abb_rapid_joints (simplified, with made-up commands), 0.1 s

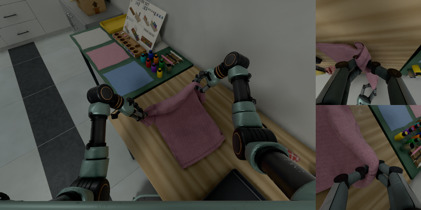R joints 38 9 66 36 -91 -11, 661 -200 929, 24 46 -85, 94 11 33, 0, tips 0 -3 141, 12 7 145, -12 6 144. L joints 11 -7 102 29 -99 -148, 508 69 909, 18 -57 -80, 93 37 -6, 0, tips 0 1 142, 12 -6 146, -12 -6 146. Torso joints 760. Base. Head 0 54. Camera 127 -1 1511, 58 0 -81, 0 -100 0
T_ROB_R: MoveAbsJ [38.1,8.6,66.4,35.6,-90.5,-10.9], v10, fine, tool0;
T_ROB_R: g_MoveTo 0.0;
T_ROB_R: Set_thumb [0.0,-2.6,140.9];
T_ROB_R: Set_index [11.5,7.3,145.0];
T_ROB_R: Set_middle [-11.5,5.5,144.1];
T_ROB_L: MoveAbsJ [11.3,-6.8,101.6,28.8,-99.1,-148.0], v10, fine, tool0;
T_ROB_L: g_MoveTo 0.0;
T_ROB_L: Set_thumb [0.0,1.2,141.6];
T_ROB_L: Set_index [11.5,-6.1,145.5];
T_ROB_L: Set_middle [-11.5,-5.9,146.2];
Set_torso [760.1];
Set_base [0.0,0.0,0.0];
Set_head [-0.1,54.3];

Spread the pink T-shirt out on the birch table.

T_ROB_R: MoveAbsJ [40.4,6.5,61.6,31.1,-88.5,-14.0], v200, fine, tool0;
T_ROB_R: Set_thumb [0.0,13.6,131.1];
T_ROB_R: Set_index [11.5,-9.2,136.6];
T_ROB_R: Set_middle [-11.5,-8.7,137.0];
T_ROB_L: MoveAbsJ [12.5,-7.3,99.3,25.5,-98.4,-148.9], v150, fine, tool0;
T_ROB_L: Set_thumb [0.0,-16.8,130.5];
T_ROB_L: Set_index [11.5,12.0,136.3];
T_ROB_L: Set_middle [-11.5,12.9,136.0];
